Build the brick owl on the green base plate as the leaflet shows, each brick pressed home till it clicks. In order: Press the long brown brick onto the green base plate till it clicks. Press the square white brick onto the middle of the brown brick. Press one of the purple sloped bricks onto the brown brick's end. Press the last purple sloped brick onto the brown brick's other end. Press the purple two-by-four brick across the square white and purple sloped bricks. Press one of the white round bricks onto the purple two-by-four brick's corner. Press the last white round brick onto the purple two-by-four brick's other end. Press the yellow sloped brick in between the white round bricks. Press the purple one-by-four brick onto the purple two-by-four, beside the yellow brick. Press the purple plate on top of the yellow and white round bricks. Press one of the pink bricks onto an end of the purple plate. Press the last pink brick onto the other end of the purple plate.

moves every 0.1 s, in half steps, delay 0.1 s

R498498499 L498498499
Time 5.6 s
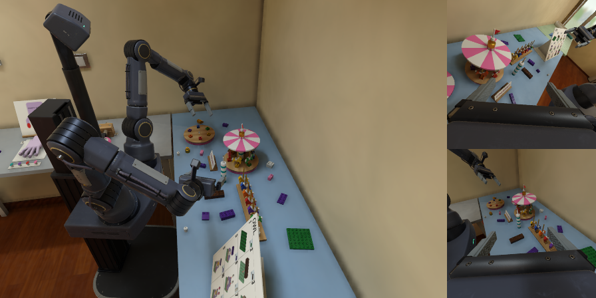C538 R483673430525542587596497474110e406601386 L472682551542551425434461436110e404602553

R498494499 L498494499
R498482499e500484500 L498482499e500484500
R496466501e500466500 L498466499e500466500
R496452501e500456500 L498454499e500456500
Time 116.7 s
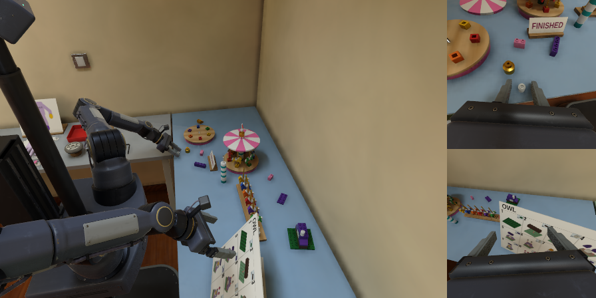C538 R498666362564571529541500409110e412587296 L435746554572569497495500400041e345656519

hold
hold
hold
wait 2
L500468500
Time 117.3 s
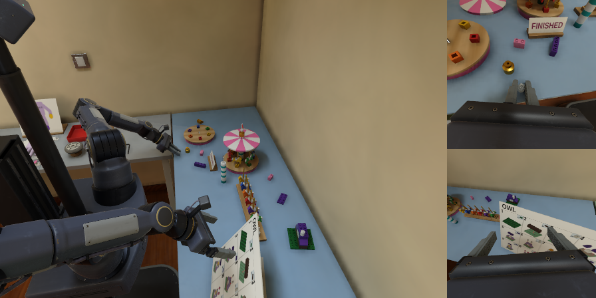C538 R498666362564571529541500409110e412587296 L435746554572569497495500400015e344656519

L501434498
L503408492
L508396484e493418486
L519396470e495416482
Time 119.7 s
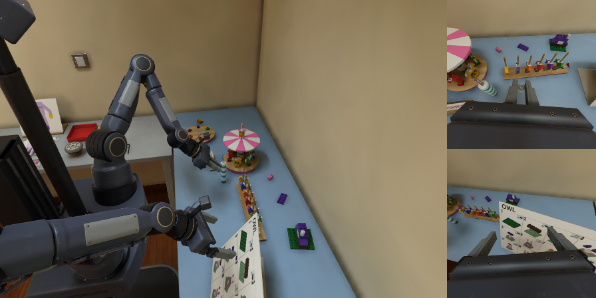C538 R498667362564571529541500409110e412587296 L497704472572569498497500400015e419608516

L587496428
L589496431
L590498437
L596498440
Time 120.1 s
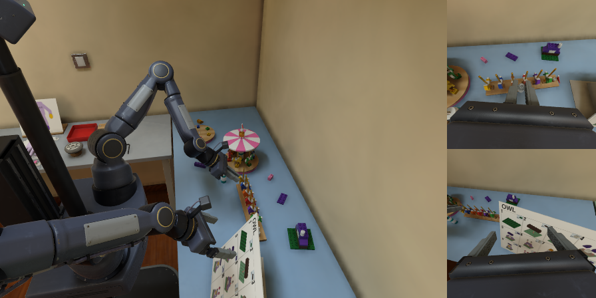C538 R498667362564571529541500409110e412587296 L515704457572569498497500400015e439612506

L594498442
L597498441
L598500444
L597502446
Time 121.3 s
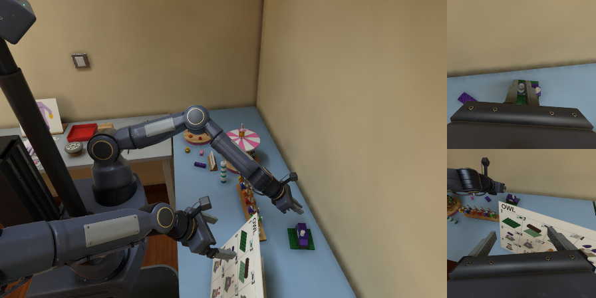C538 R498667361564571529541500409110e412587296 L574715423572569498496500400015e474638464

L504550500
L498534503
L498520503
L498510503
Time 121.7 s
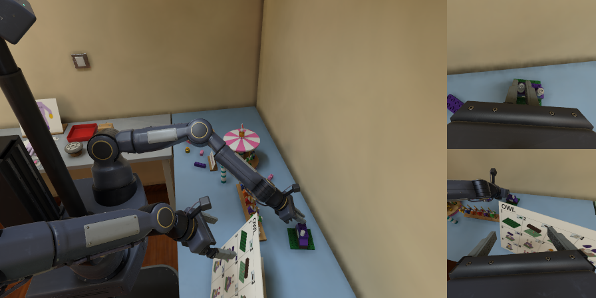C538 R498667362564571529541500409110e412587296 L576726422572569498496500400015e475647460

L498504503
hold
hold
hold
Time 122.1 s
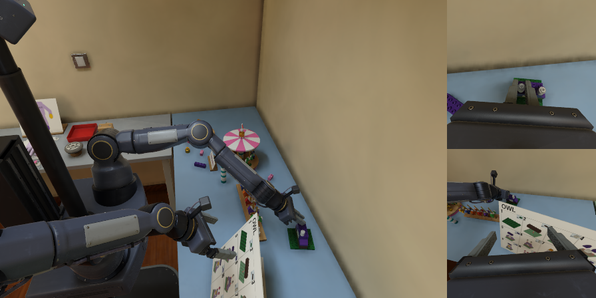C538 R498667362564571529541500409110e412587296 L576727422572569498497500400015e475649460

L497498501
hold
L494498501
hold
L496498502500498500500
L498498503
hold
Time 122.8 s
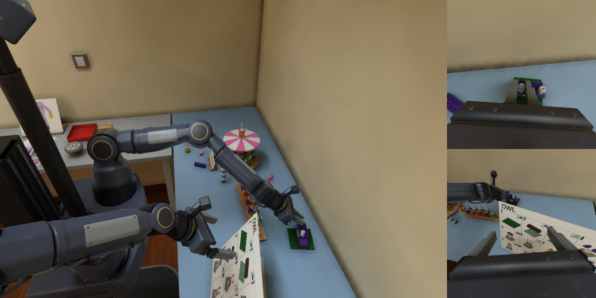C538 R498667362564571529541500409110e412587296 L576727422572569498497500400015e475648460

hold
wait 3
L500502500
L500504500498502499500
L498504499
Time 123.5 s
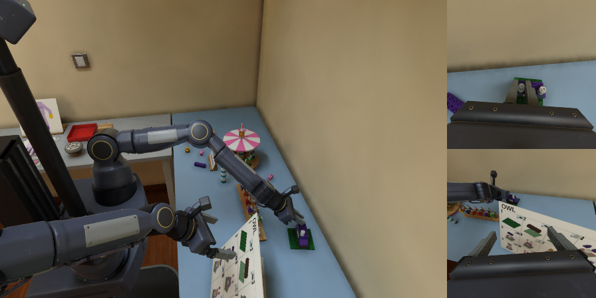C538 R498667362564571529541500409110e412587296 L576727422572569498497500400015e475649460

L497502501
L497504501
L496504502
L496504502
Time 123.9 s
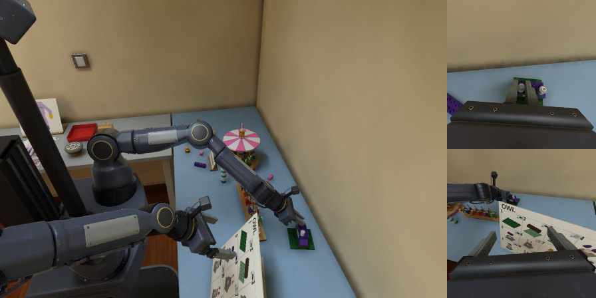C538 R498667362564571529541500409110e412587296 L576729422573569497496500400015e475650460

L496506502
L496510502
L496514502501500503500
hold
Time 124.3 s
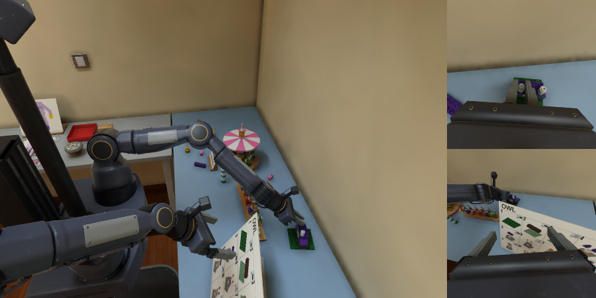C538 R498667361564571529541500409110e412587296 L576729422573568497496500400015e475650460

hold
hold
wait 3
L497504501500500500500
L497496501
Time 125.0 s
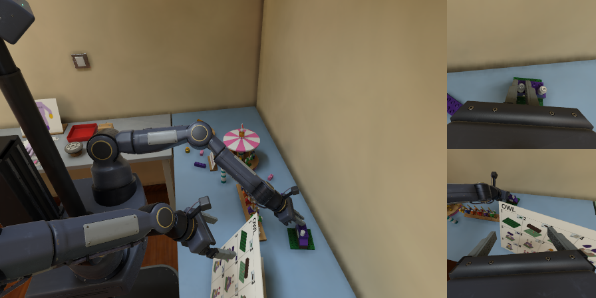C538 R498667361564571529541500409110e412587296 L576729422573569497496500400015e475650460

L497494501
L497492501
hold
hold
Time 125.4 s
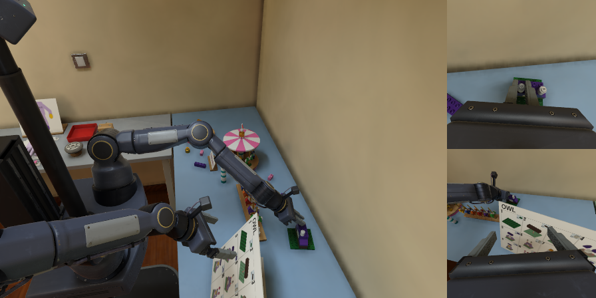C538 R498667362564571529541500409110e412587296 L576728422573569497496500400015e475649460

hold
L498498503
hold
hold
hold
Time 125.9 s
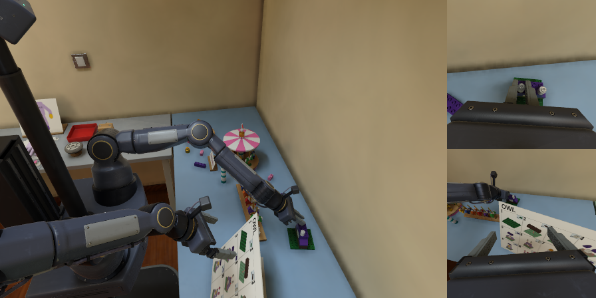C538 R498667362564571529541500409110e412587296 L576728422573569497496500400015e475649460

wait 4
L497500501
L497502501
hold
L499502502
L497504501
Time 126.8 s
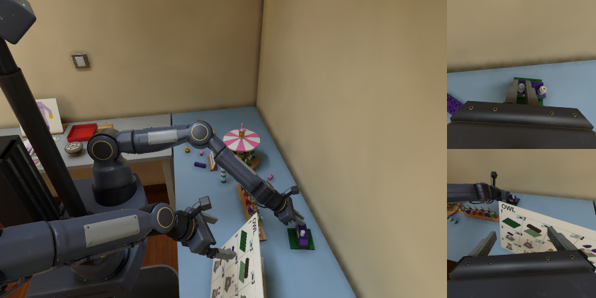C538 R498667362564571529541500409110e412587296 L576728422573569497496500400015e475649460

L497504501
L497506501
L497508501501500503500
L496510502
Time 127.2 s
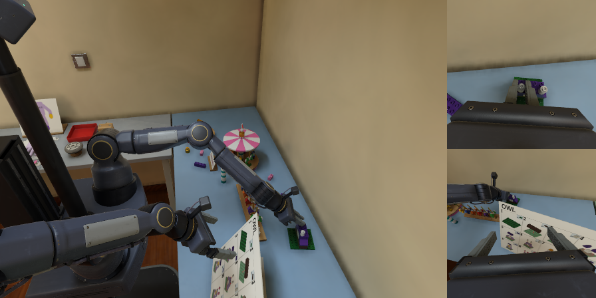C538 R498667362564571529541500409110e412587296 L576729422573569497496500400015e475650460

hold
hold
L496502502500500500500
L497500501500500500514
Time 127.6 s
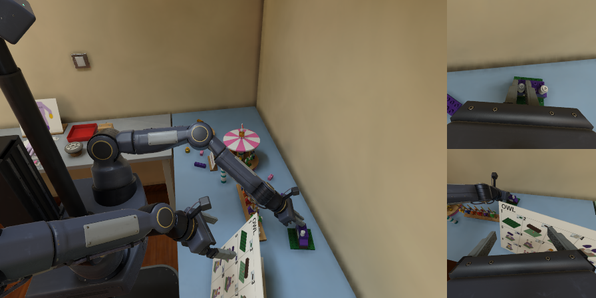C538 R498667362564571529541500409110e412587296 L576730422572569497496500400015e476650460

hold
hold
hold
hold
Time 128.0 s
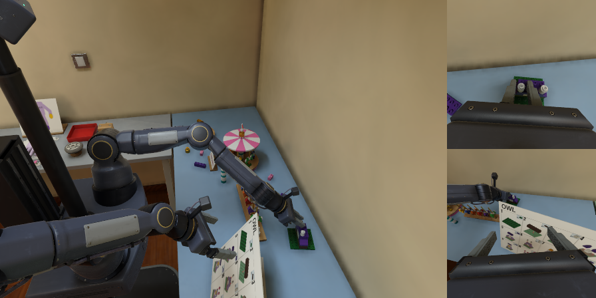C538 R498667362564571529541500409110e412587296 L576730422572569497496500400028e476650460

hold
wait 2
L496468502
L492440505500498500500
L474424514500490507500
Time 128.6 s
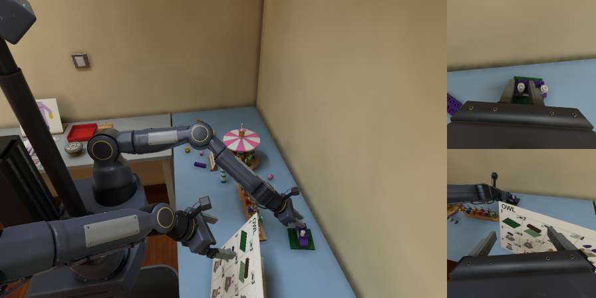C538 R498667362564571529541500409110e412587296 L576728422572569497496500400029e475649460

L452428526499484516527
L432430539499480521500
L419440548498478522500
L413446551497476524500
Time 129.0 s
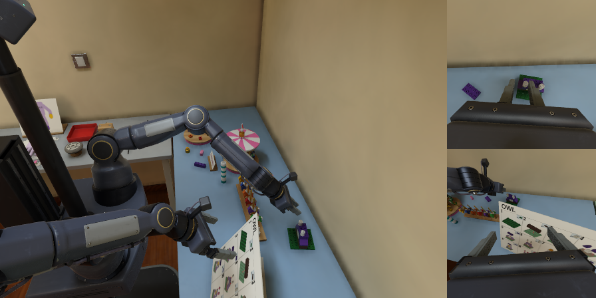C538 R498667362564571529541500409110e412587296 L568713427566575504506500400029e472634467

L413450551497476524500
L414452549497478524500
L415454547495480523500
L424458541494480520500
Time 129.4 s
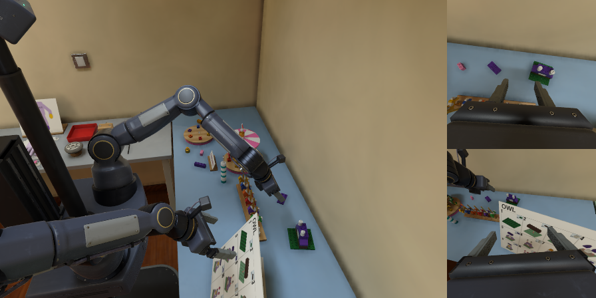C538 R498667362564571529541500409110e412587296 L550702437552585512522500402056e465620476

L434464536496482517500
L446470529496486514500
L456476524495490511500
L475488513498494506500
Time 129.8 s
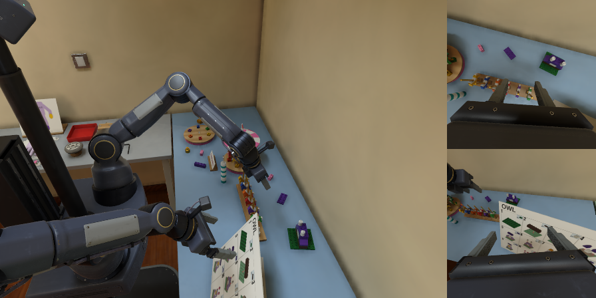C538 R498667362564571529541500409110e412587296 L537695444540591514534500406056e457611483

hold
L497500501
hold
hold
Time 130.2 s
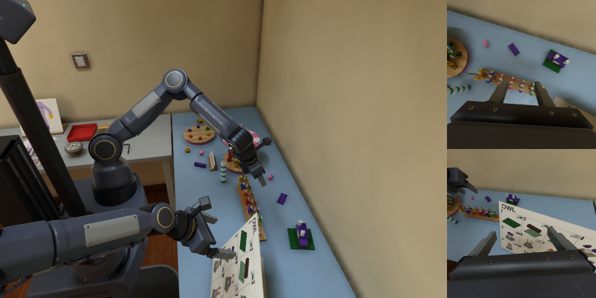C538 R498667362564571529541500409110e412587296 L534693446537592514536500407056e456610484

hold
B502502500
B507510500
B515520500
B523531500
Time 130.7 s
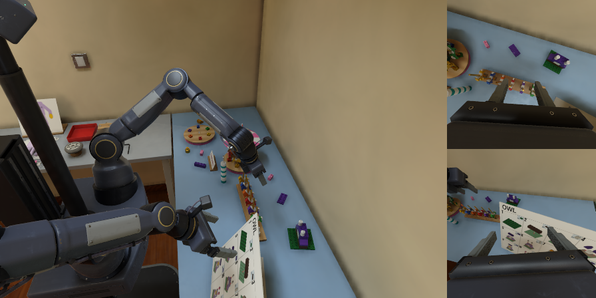C538 R499667363564570530541500409110e413587298 L535693448537592515536500407056e457610485

B530539500
B535546500
B538550500
B539552500
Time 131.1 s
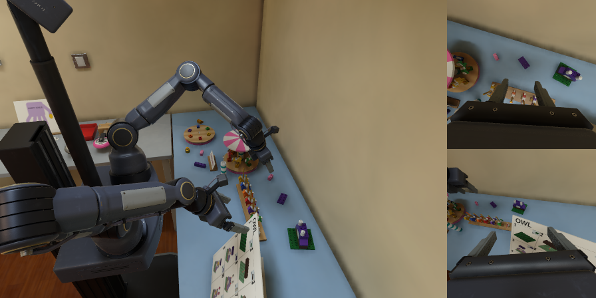C538 R510667384564571529542500409110e422587315 L545693468537592515536500407056e466610503

B539552500
B536549501
B533544501
B527535500
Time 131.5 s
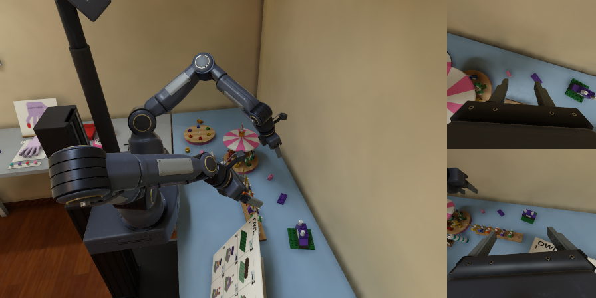C538 R522667407564571529542500409110e434587339 L557693492537592514536500407056e478610527

L496496495500500500500 B521527500
B512517500
hold
hold
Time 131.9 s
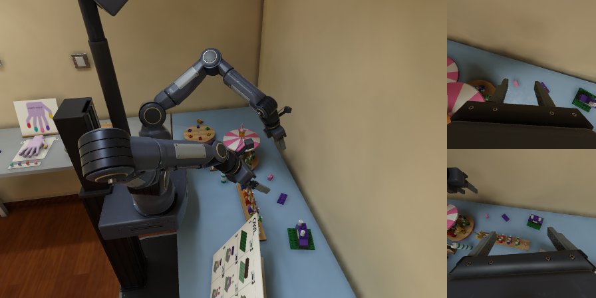C538 R528667419564571529542500409110e441587352 L563693503537592514536500407056e484610540

hold
hold
hold
hold
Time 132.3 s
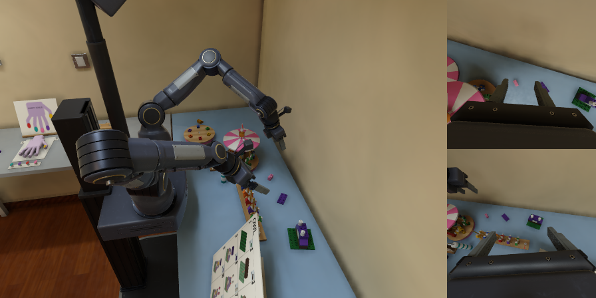C538 R527667418564571529542500409110e441587352 L562693502537592514536500407056e484610540

hold
L495508530499498502500
L490518563498496503500
L488526592497494505500
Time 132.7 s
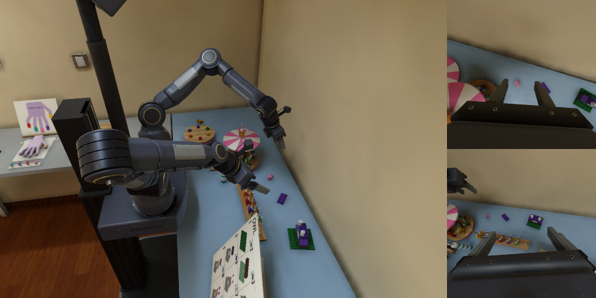C538 R527667418564571529542500409110e441587352 L562694506536592515537500407056e484610541

L486528603497494505500
L486530610498494506500
L488532611498494506500
L487532613498492506500
